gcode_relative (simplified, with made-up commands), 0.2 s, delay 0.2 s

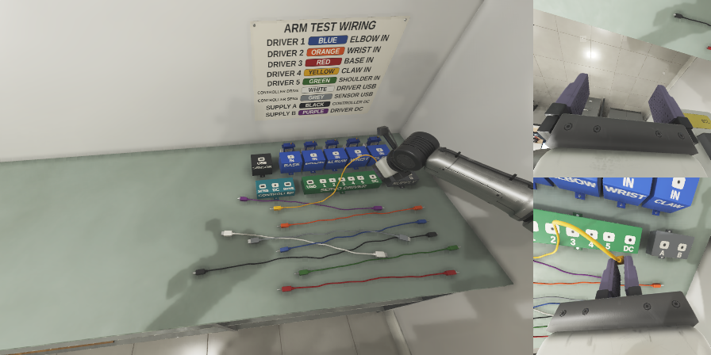R 602 -459 950, 40 -13 -91, 24 -94 23, 11. L 311 366 1218, 0 0 -100, 0 -100 0, 94. Base. Head -10 52. Camera 234 -13 1472, 61 -11 -79, -17 -98 0

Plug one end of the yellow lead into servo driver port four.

T1 G91 G1 X9.8 Y17.6 Z-6.8 A5.0 B-5.0 C-5.5 S0.0
